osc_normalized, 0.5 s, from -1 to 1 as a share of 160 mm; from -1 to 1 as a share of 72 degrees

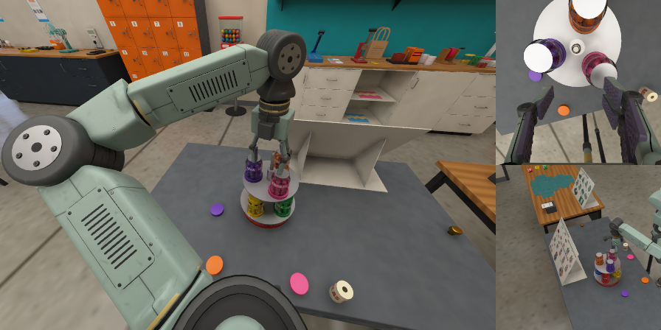R 572 -100 1057, 1 -1 -100, -54 -84 0, 68. Base. Camera 239 -9 1355, 73 -8 -68, -11 -99 0

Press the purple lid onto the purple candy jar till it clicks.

[0.152, 0.563, -0.306, 0.000, 0.002, -0.137, -0.14, 0.000, 0.000, 0.000]
